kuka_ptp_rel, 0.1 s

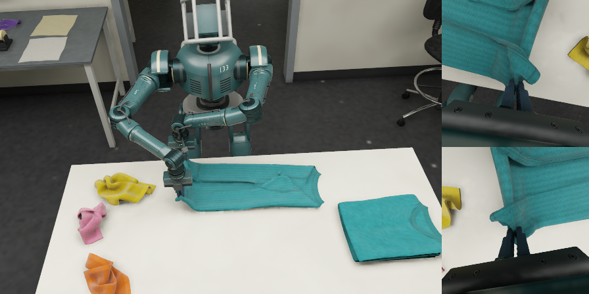R joints 86 29 -96 81 -91 82 -129, 526 -141 886, -2 0 -100, -1 100 0, 7. L joints 92 -9 -103 90 92 -76 99, 327 -134 887, -1 -1 -100, 1 -100 1, 7. Torso joints 385. Base. Camera 1646 47 2281, -70 -1 -71, 3 100 -4

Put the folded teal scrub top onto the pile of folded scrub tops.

R: PTP_REL {A1 0.54, A2 -0.40, A3 -0.29, A4 -0.29, A5 0.51, A6 0.06, A7 0.05}
R: GRIP(4.4)
L: PTP_REL {A1 0.31, A2 0.44, A3 0.32, A4 0.49, A5 0.21, A6 -0.26, A7 0.02}
L: GRIP(4.2)
